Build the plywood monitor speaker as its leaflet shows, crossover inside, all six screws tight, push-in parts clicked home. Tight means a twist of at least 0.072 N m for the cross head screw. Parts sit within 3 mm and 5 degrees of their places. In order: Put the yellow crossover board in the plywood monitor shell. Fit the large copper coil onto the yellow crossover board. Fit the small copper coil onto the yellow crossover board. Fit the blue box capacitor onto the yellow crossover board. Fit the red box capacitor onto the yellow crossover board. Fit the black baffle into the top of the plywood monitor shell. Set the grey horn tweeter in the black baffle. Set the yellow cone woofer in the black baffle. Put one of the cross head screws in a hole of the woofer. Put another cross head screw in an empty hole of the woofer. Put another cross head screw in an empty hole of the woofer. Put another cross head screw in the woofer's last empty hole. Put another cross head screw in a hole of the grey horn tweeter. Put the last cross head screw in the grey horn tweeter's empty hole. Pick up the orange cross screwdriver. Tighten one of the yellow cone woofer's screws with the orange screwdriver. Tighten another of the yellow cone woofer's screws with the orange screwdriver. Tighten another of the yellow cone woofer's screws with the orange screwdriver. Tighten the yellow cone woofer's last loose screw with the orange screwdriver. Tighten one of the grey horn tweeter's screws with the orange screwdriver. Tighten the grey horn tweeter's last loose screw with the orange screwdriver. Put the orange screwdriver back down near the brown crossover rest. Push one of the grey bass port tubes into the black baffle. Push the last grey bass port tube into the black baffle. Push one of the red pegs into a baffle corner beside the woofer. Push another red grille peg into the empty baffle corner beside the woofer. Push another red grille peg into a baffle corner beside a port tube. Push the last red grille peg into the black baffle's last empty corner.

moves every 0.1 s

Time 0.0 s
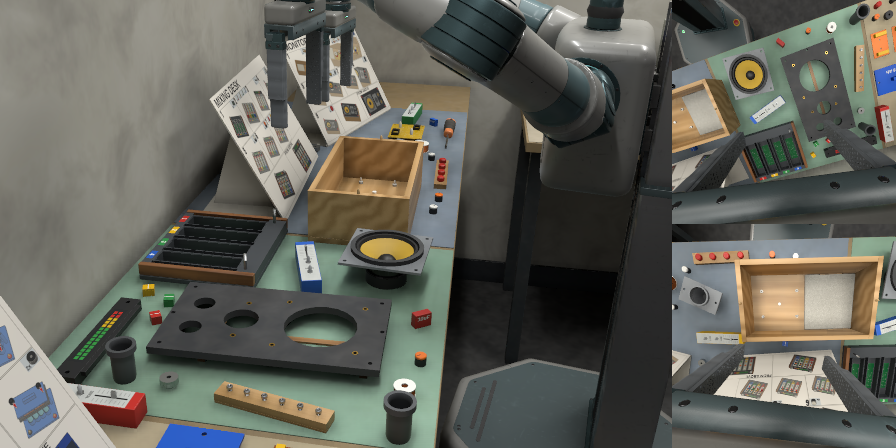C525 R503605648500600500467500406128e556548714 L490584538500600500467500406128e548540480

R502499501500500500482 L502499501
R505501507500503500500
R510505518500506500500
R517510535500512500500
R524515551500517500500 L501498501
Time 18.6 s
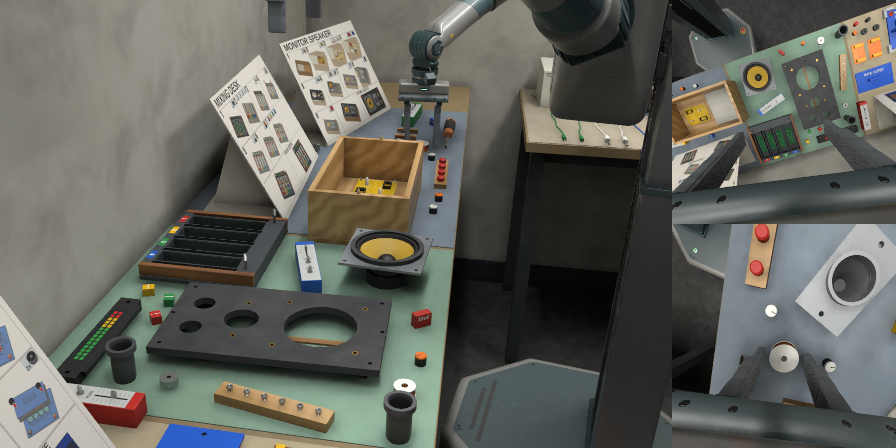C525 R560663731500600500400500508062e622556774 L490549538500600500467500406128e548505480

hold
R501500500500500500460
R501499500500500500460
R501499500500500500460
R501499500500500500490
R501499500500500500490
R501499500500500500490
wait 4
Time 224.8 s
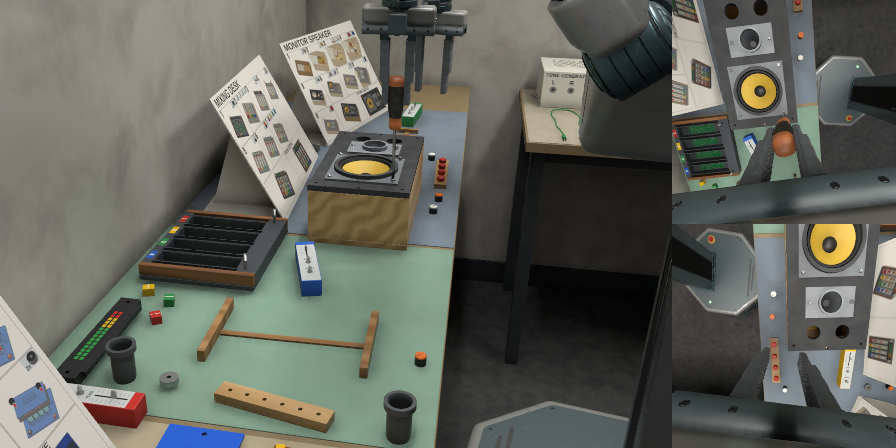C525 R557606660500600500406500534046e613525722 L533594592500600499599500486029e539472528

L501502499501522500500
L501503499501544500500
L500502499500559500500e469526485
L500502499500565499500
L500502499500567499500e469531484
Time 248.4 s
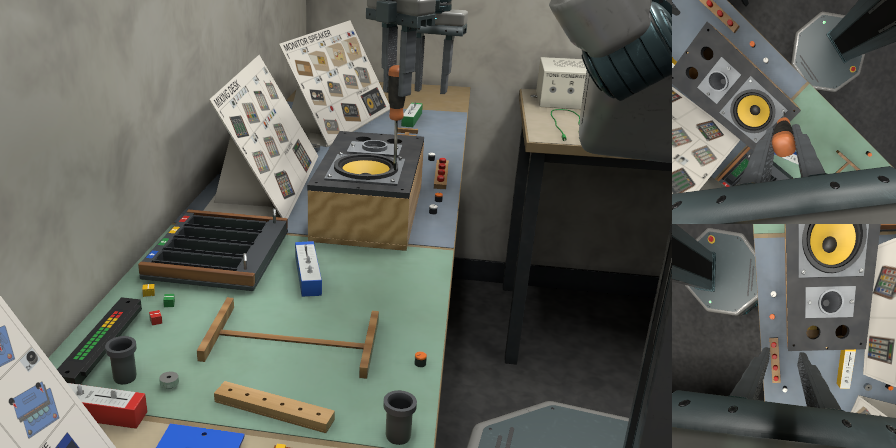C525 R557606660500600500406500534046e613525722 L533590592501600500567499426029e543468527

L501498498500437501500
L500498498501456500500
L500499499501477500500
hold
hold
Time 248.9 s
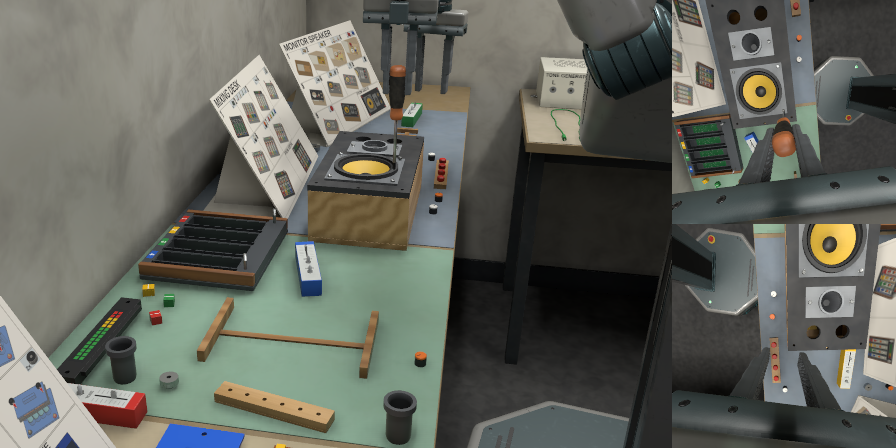C525 R557606660500600500406500534046e613525722 L533590592500600500599500486029e552463533

hold
L500507498
L500515498e487510506
L500517497e485512507
L500514498e488510506
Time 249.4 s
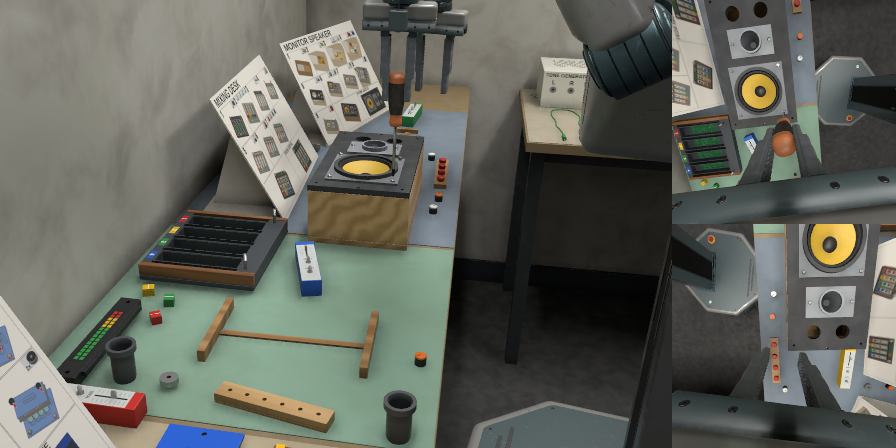C525 R557606660499600500406500534046e613525722 L533594592500600500599500486029e549465534

Le494506505
L501502499500503500500
L501501499500522501500e483511492
L501501499500544500500e464523478
L501501498500560500500e452532470
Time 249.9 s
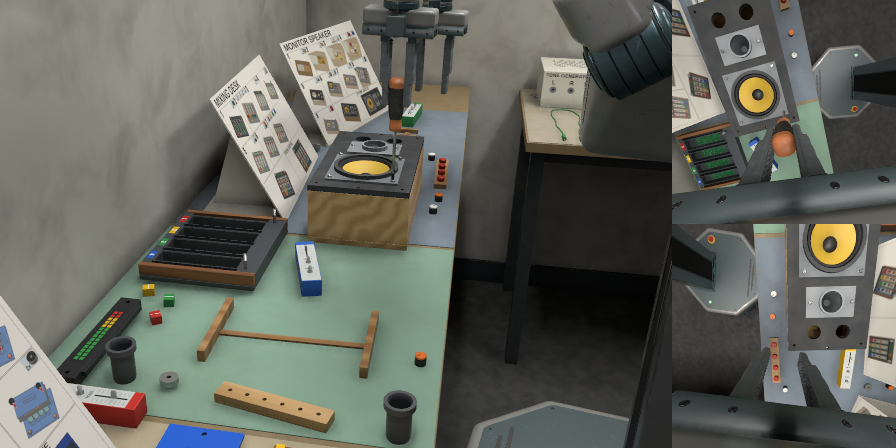C525 R557606660499600500406500534046e613525722 L533595592499600499593501464029e545468532

L500501498500566499500e444542465
L499501497500567499500
L500501498500567499500
L500501498500567499500e466536483
L501501498499567499500
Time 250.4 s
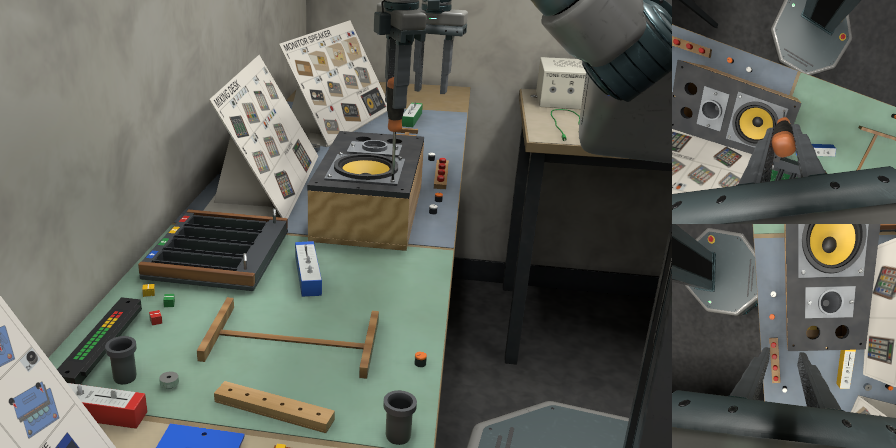C525 R556606660500600500406500534046e613525722 L533595592499600501521501402029e526483520

L501501498499568499500e475531490
L501501497499568499500
L501501497499568499500
L501501497499568500500e481529495
L501501497498568500500
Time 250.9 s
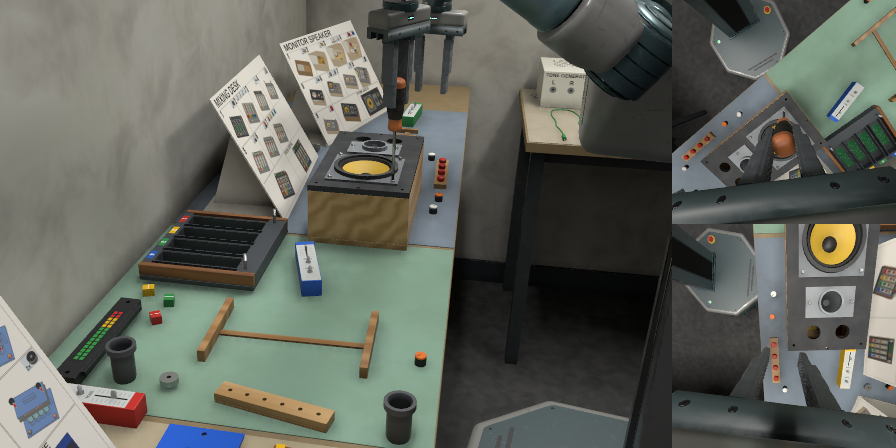C525 R557606660500600500406500534046e613525722 L533595593500600502428501430029e517495514

L501501497498568500500e486524499
L500500496498567501500
L500500496498567501500
L500500496498567501500e489523501
L500500497498568501500e490521502
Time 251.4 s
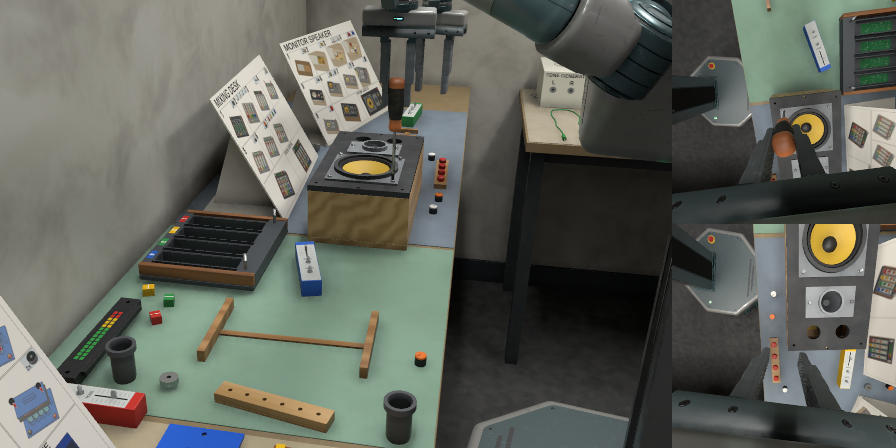C525 R557606660499600500406500534046e613525722 L533595593501600502403500524029e512506512

L500500497498568501500
L500500497499568502500e492519503
L500500497499568502500
L499500497499568502500e493518502
L499500497499568502500
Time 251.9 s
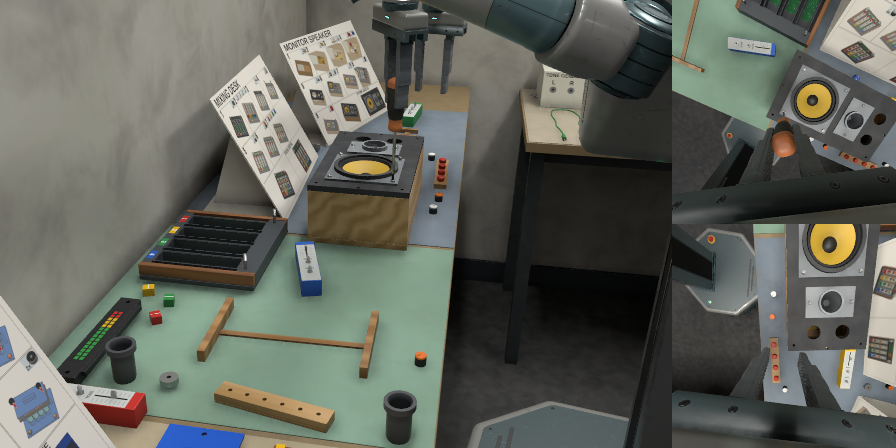C525 R557606660499600500406500534046e613525722 L533595593501600501459500591029e508514512

L499500497499568502500e494517502
L499500497500568502500
L499500498500564502500e495515501
L499500498500545502500
L499500498499524501500
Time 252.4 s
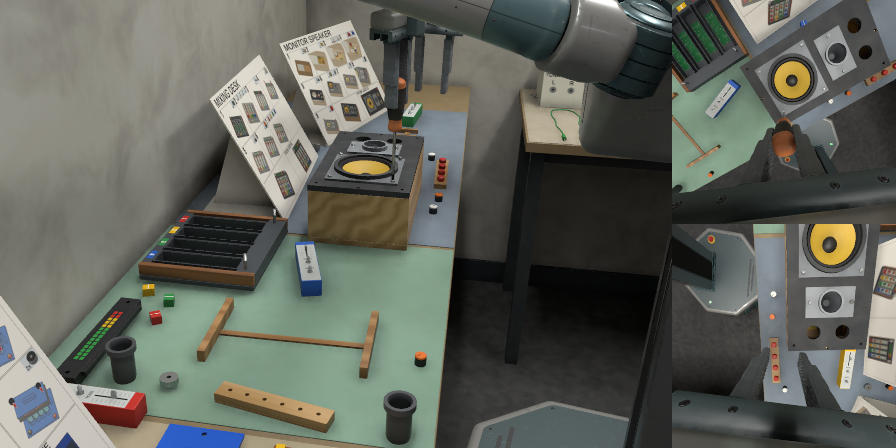C525 R557606660499600500406500534046e613525722 L533595592501600501558499582029e506521511

hold
L500500498
hold
L500500498500501502500
L500499498500498502500
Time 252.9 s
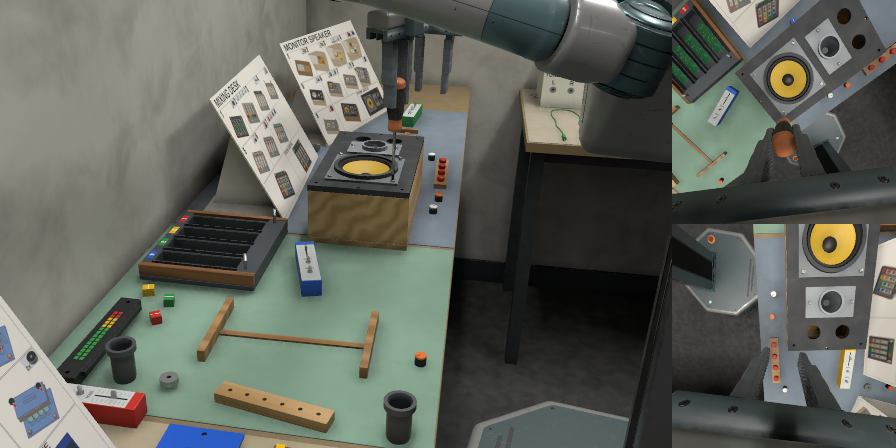C525 R557606660500600500406500534046e613525722 L533595592501600500563499578029e505522512

R501499500 L500497498500495502500
R506499509 L500488499499491501500
R513498520 L500479501499486501500
R522498535 L502476505500471501500e508477506
R529498547 L505481509500456501500e509475509
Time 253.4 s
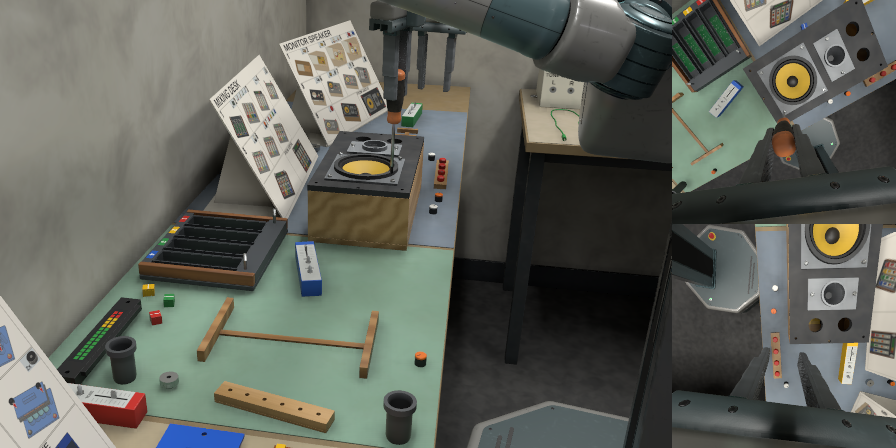C525 R560606666500600500406500534046e621528725 L532590593500600500549500587029e507517512

R533498553 L505487512500444500500e510476512
R532498553 L505492514500438500500e510478514
R527499543 L503496514500435500500e510479515
R520499531501500499500 L503498513501434500500e511479515
R511499517 L503499512501434500500e512479516
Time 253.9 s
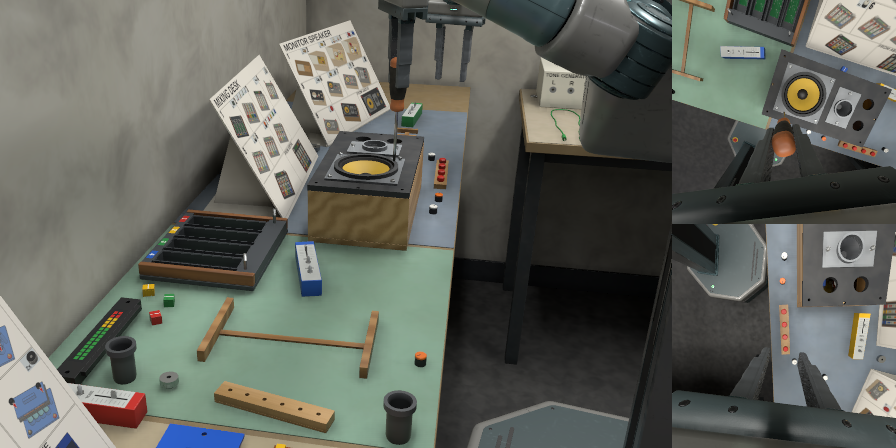C525 R571606686499600499406499534046e645535730 L534587599500600499470501595029e511507518

R505499507 L503500512501434500500e513479516
L504500513500434500500e514478518
L504499513500434500500e515478519
L505499514500434500500e516478520
L505499514500434500500e518477519
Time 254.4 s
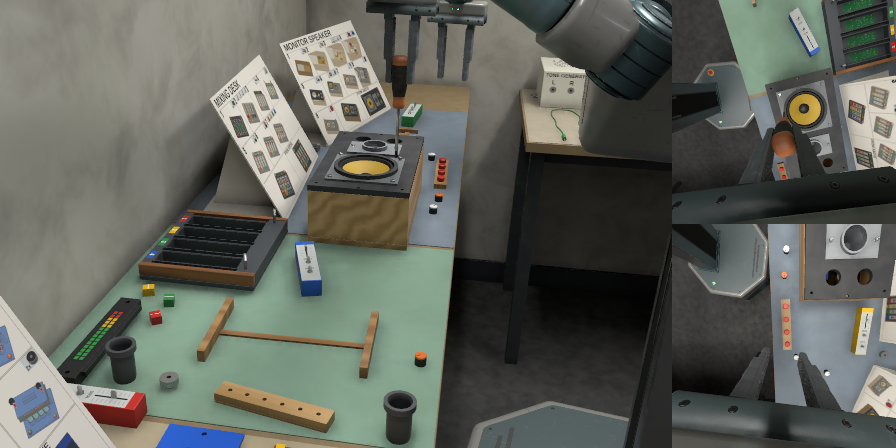C525 R572606689500600500406500534046e647536730 L535588605500600500402500518029e517497525

L504499513501434500500e520477520
L504499513501434500500e521477520
L504500513500434500500e523477521
L504500513500434500500e525477523
L504499513500434500500e527478524
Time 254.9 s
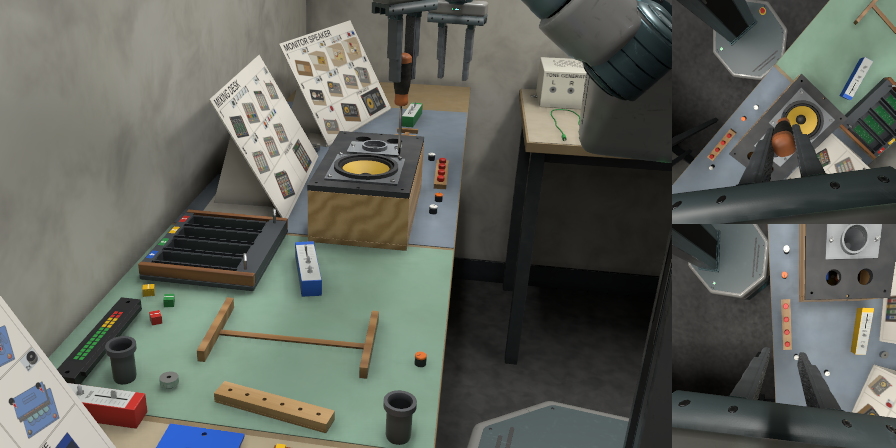C525 R572606689500600500406500534046e647536730 L537588612501600500431500427029e527486534

L504499513500435501500e528478524
L504499513501435501500e530479525
L504500513501434501500e532480526
L504500513501434500500e534481527
L503501513501435500500e532485528
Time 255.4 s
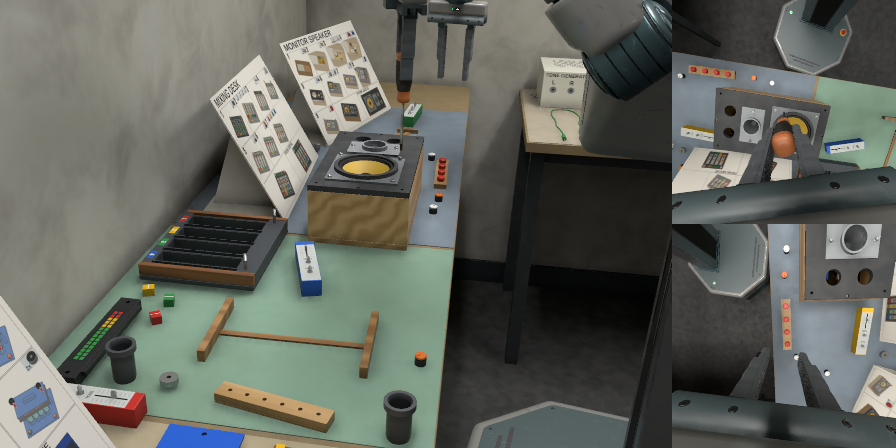C525 R572606689500600500406500534046e646536730 L538588617500600500513500401029e540476545

L503502513500438500500e518495522
L503505511500443500500e502506515
L502508508501454500500e493512510
L502510505501467500500e495510510
L502507502501481500500e499506508
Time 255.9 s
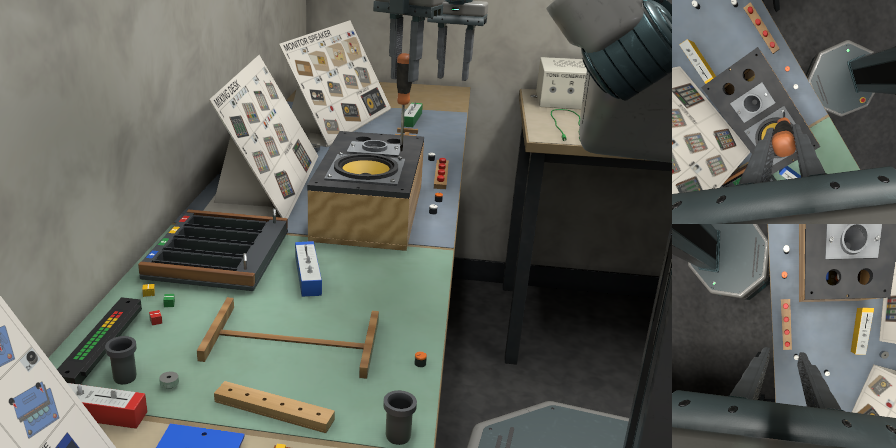C525 R572606689500600500406500534046e646536730 L539591623500600500583500444029e544476552

Le500503506
hold
hold
L500499499500500500500
hold
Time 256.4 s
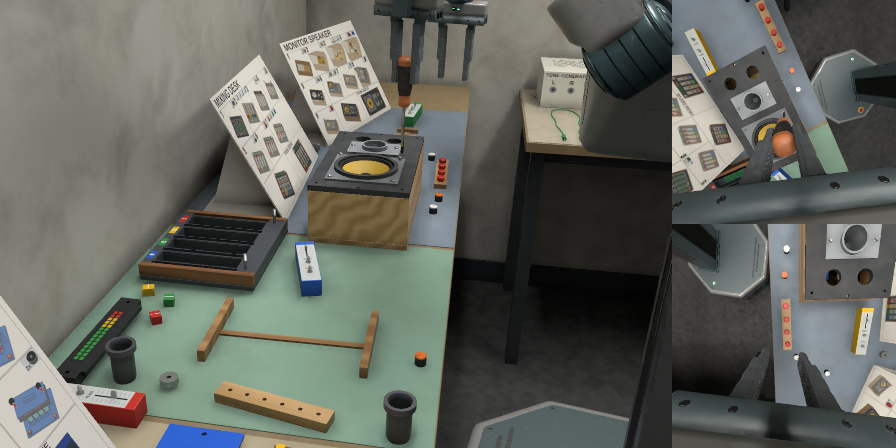C525 R573606689500600500406500534046e646536730 L539592624500600500589500454029e544476553

hold
L499501498
L497504497
L497507497
L498507498
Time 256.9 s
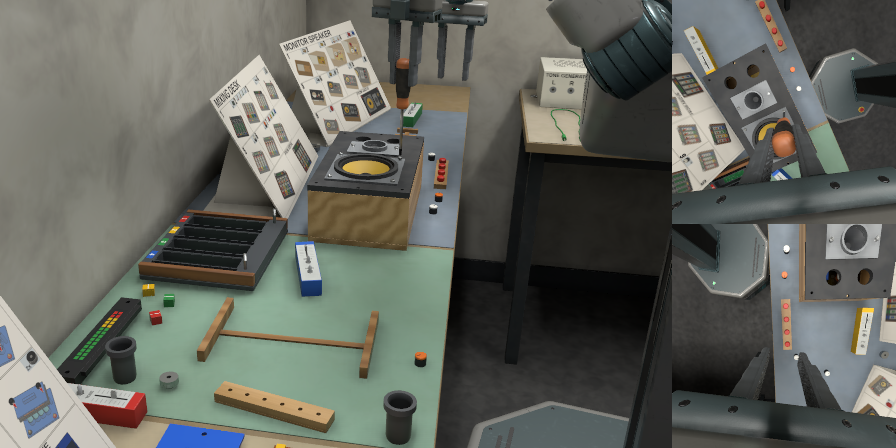C525 R572606689500600500406500534046e646536730 L538594623500600500589500454029e543477553

L500505498
L501502499500504501500
L501502498500522501500
L500502499500544501500
L500502498500559500500e469525490
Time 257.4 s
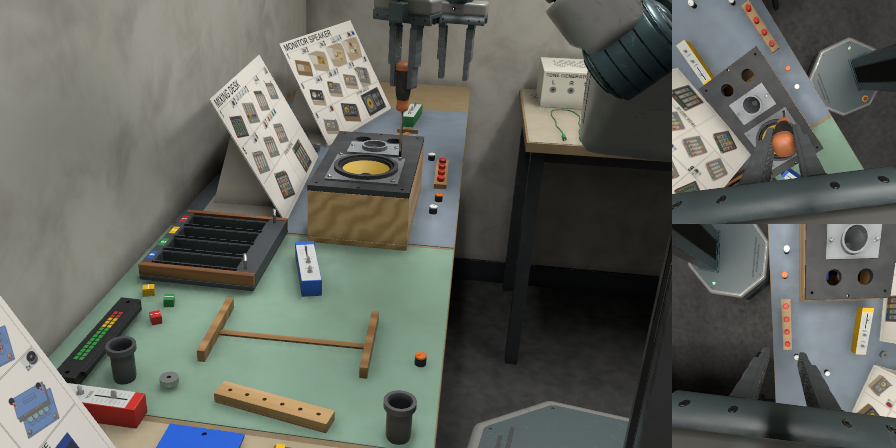C525 R573606689500600500406500534046e646536730 L538594623499600500577500436029e540480552

L499502498500566499500
L499502498500567499500e469529490
L500502498500568500500
L500502498500568500500e474529494
L501501498500567500500
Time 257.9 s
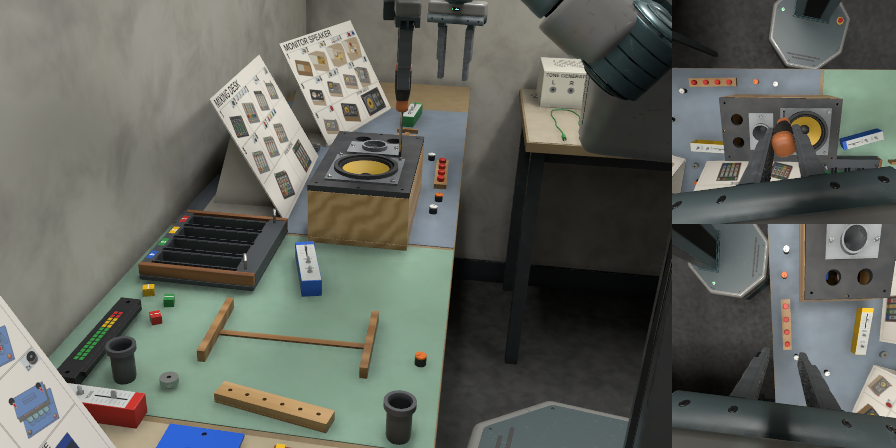C525 R572606689500600500406500534046e646536730 L538595624500600501488500401029e528491546

L500501498499567500500e478529496
L500501497499567500500
L500501497499568500500e482528498
L500501497499568501500
L500501497499568501500e486526500
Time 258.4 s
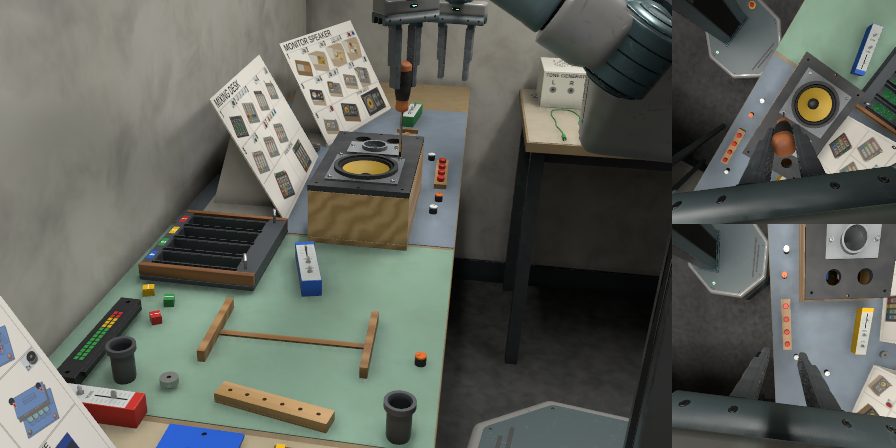C525 R572606689500600500406500534046e646536730 L538595624500600501415501448029e519502544

L500501497499568501500
L499501497499567501500e488524500
L499501497499567501500
L499501497499567501500e491521502
L499501497499568502500
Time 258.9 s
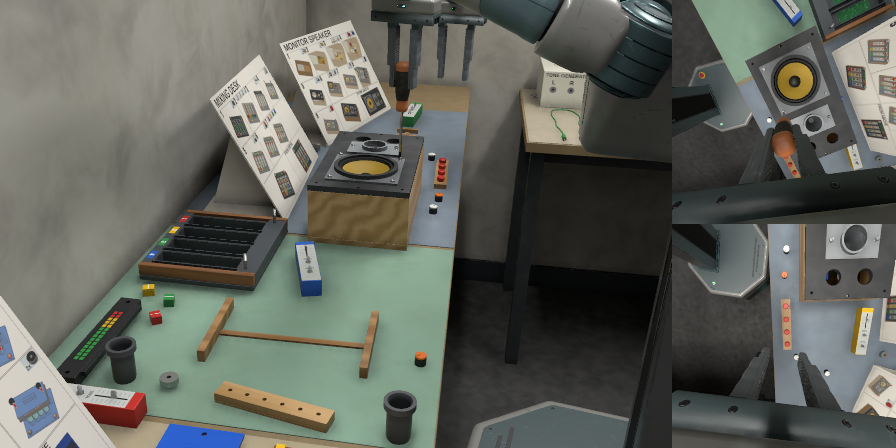C525 R572606689500600500406500534046e646536730 L538595624501600501415500553029e514512542

L499501497499568502500e494519504
L499501497499568502500
L499501497499567502500e495518504
L499501497500567502500
L499501498500568502500e496517504
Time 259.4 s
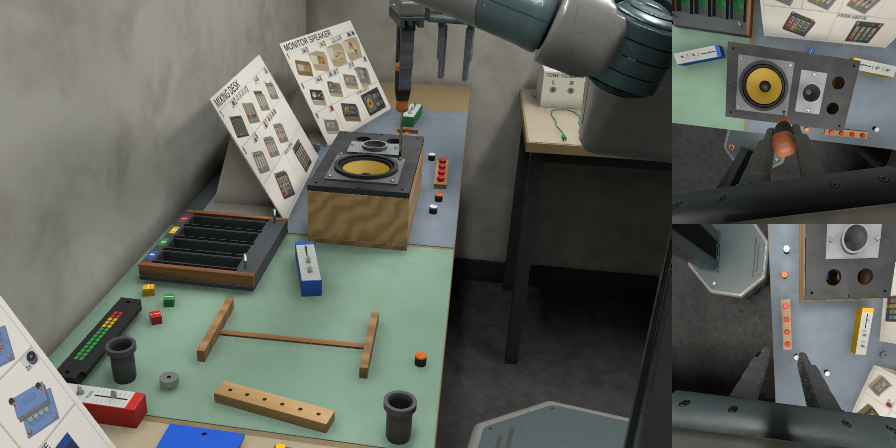C525 R572606689500600500406500534046e646536730 L538595624501600501499499600029e511520542

L499501498500564502500
L499501498499545501500
L499501498499524501500
hold
L500501498500502502500
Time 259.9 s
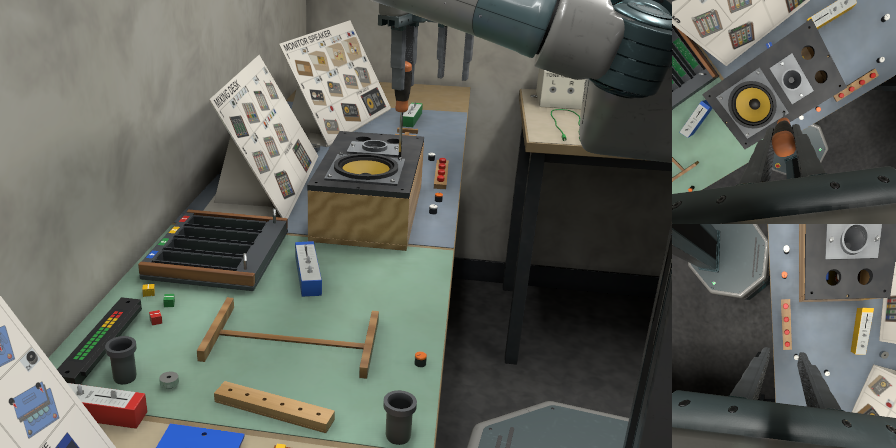C525 R572606689500600500406500534046e646536730 L538595624501600500556499583029e509525543

hold
hold
L499489498
L499479498500496501500e505485501
L499478498500477501500e506479499
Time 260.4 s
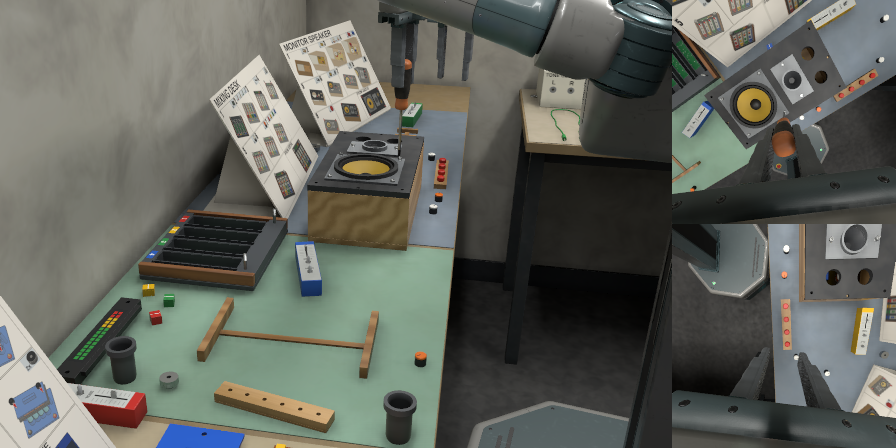C525 R572606689500600500406500534046e646536730 L538592623500600500556500583029e510523543

L501486498500456500500e506480499
L502495498500441500500e506483501
L501498499500435500500e507482501
L501499499500434500500
L500499499500433500500
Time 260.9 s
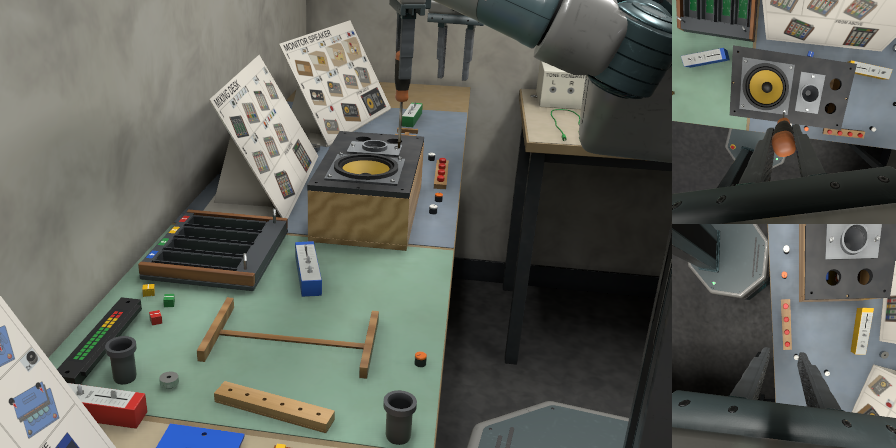C525 R572606689500600500406500534046e647536730 L538589623500600500479500598029e513514542

L501499498500433500500e508482501
L501499498500433500500
L501498499500433500500e511478502
L501498499500433500500
L500498499500433500500e513477502
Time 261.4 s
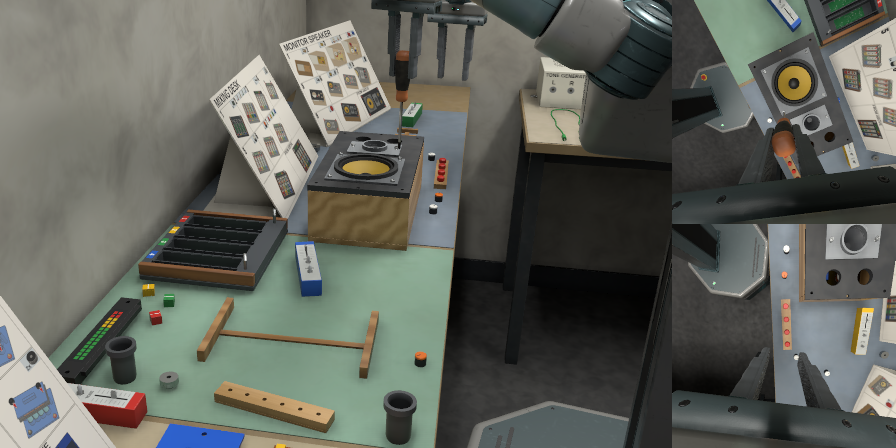C525 R572606689500600500406500534046e647536730 L538589623500600500410500544029e517505543

L500499498500433500500
L501499498501433500500e515476503
L501499498501433500500
L501498499500433500500e519475505
L501499499500433500500
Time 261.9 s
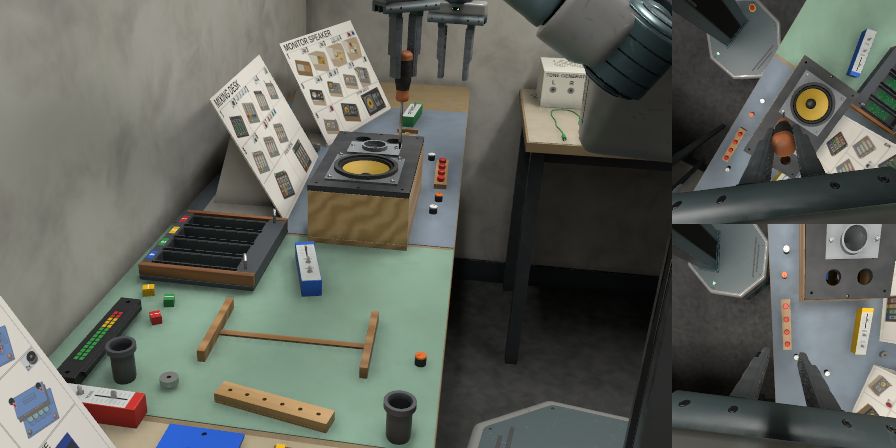C525 R572606689500600500406500534046e646536730 L538589623500600500421500439029e523495543

L501498499500433500500e522475508
L500499498500433500500
L500499498500433500500e525475509
L500499498500433500500
L501498499500433501500
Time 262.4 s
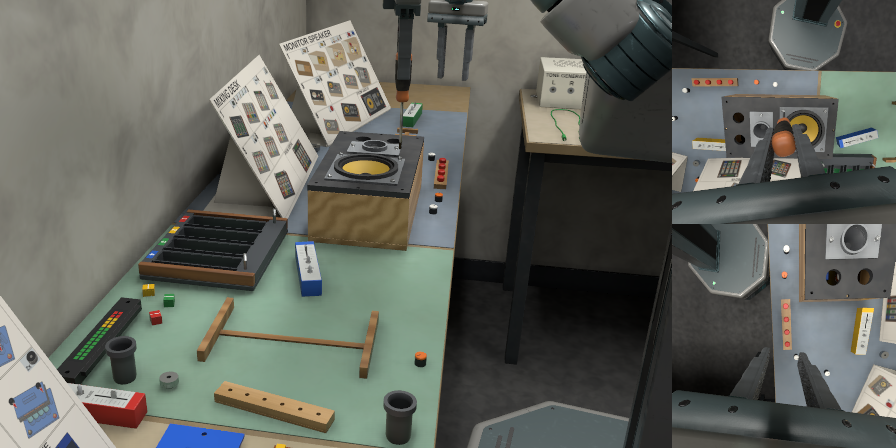C525 R572606689500600500406500534046e646536730 L538589623500600500509500400029e534483547

L501498499500433501500e531477514
L501498498500433501500
L500498498501437500500e533480515
L500499498501456500500
L500499498500477500500
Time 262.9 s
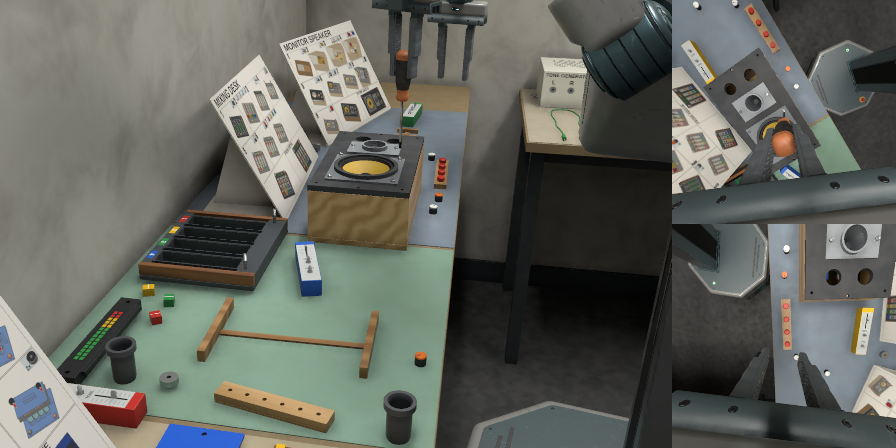C525 R573606689500600500406500534046e646536730 L538589623500600500586500448029e547474553

hold
hold
L501499499
L501500499
L502507499e491508503
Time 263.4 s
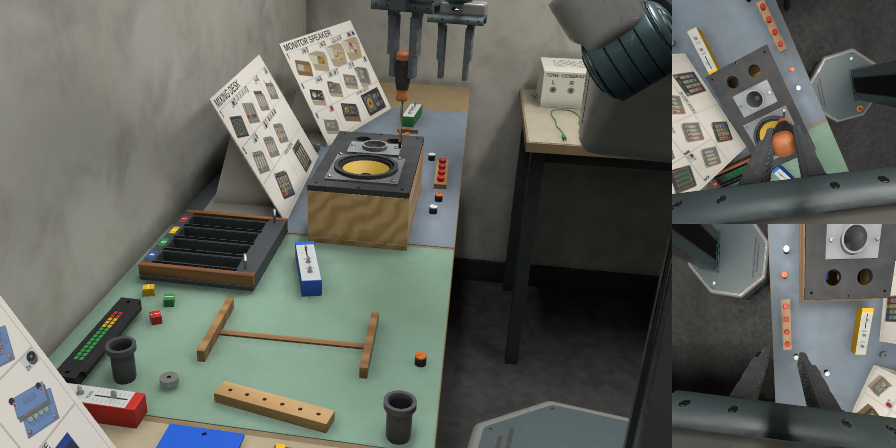C525 R572606689500600500406500534046e646536730 L538589623500600499589499454029e548474553

L501515500e484514503
L501517500e482517503
L500513500501500500500e485515502
L500507499e488511500
L501502498501503500500e488509498
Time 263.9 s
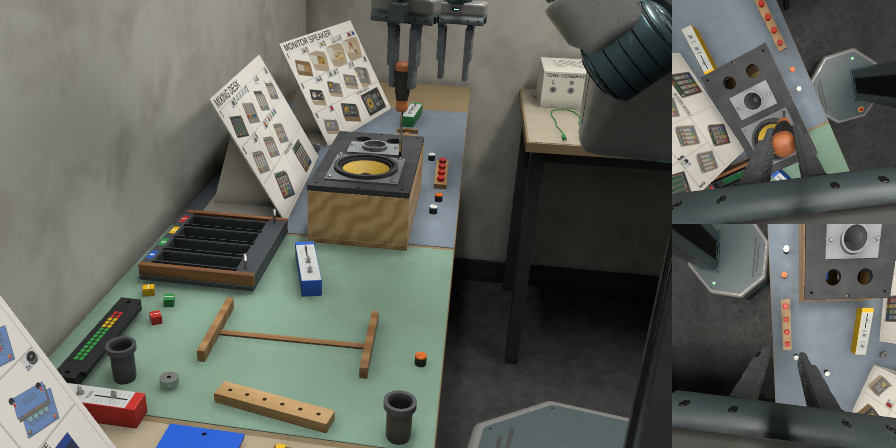C525 R572606689500600500406500534046e646536730 L538595624501600499589499454029e542479553

L501501498501522501500
L500501498500544500500
R500499499 L500501499500560500500
L499501498500566499500e467529489
L500501498500567499500
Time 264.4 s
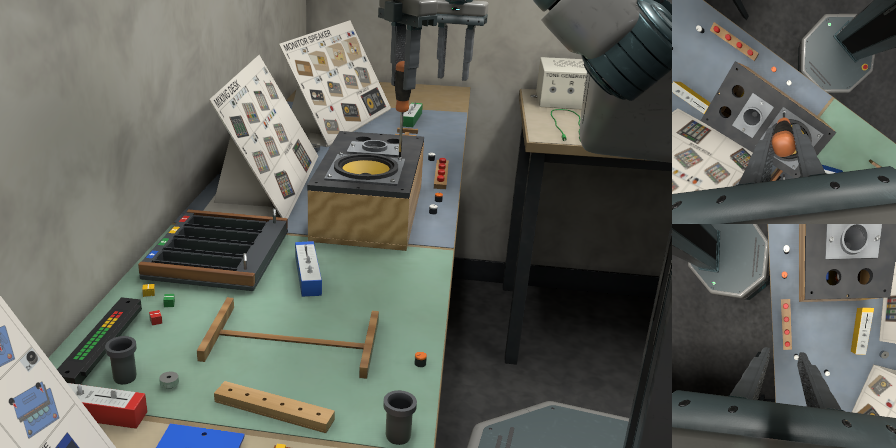C525 R572606689500600500406500534046e646536730 L538595624500600500547500412029e533486549

L500501498500567500500
L500501498500568500500e475529494
L500501498500568500500
L500501498500568500500
L500501498500568500500e481528497
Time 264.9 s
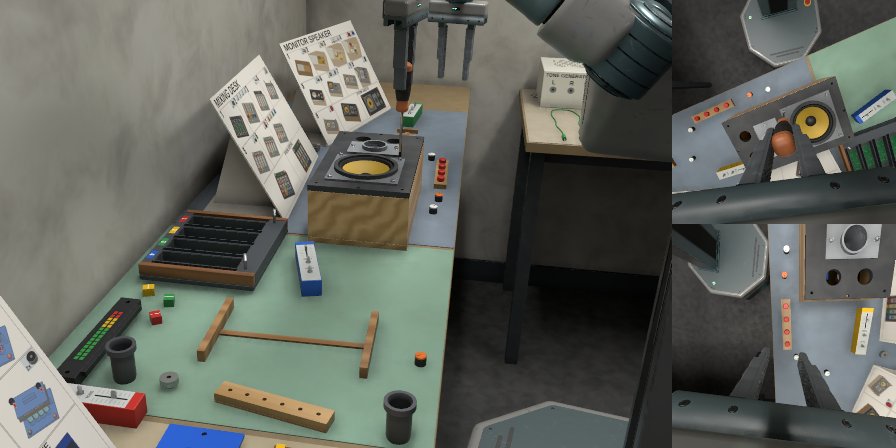C525 R572606689500600500406500534046e646536730 L538595624500600500450500413029e522497545

L500501498500568500500
L500501498500568500500
L500501498500567501500e487525500
L500501498500567501500
L499501498500568501500e490522501
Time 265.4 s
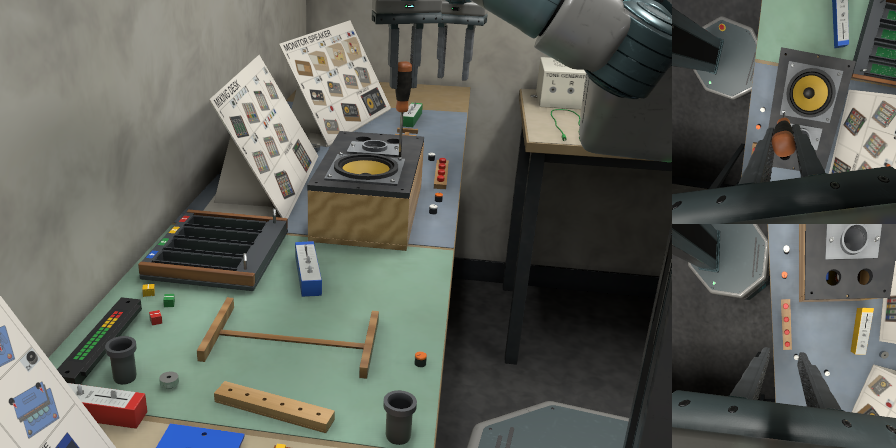C525 R572606689500600500406500534046e646536730 L538595624500600501401501485029e516508543

L499501498500568501500
L499501498500568501500
L499501498500568501500e493521502
L499501498500568501500
L499501498500568501500
